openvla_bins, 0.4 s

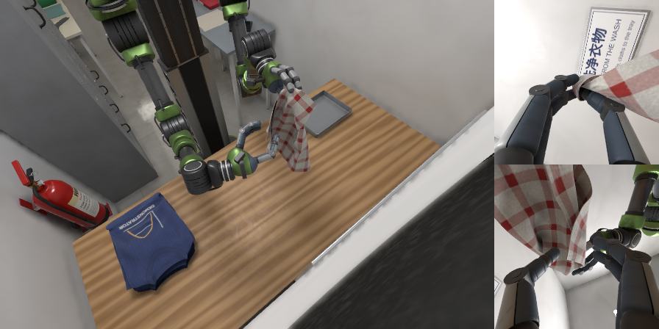R 54 -92 672, 62 -75 26, -79 -55 28, 49, tips 0 -34 146, 12 32 147, -12 32 147. L 120 -193 591, 36 56 -74, 17 74 65, 0, tips 0 4 145, 12 -5 147, -12 -2 146. Base. Camera 1049, -8 -52 -85

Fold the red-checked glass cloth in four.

128 128 128 128 128 128 99 128 128 128 128 128 128 128 128 128 128 128 128 128 128 128 0 128 128 128 128 128 128 128 128 128 128 128 128
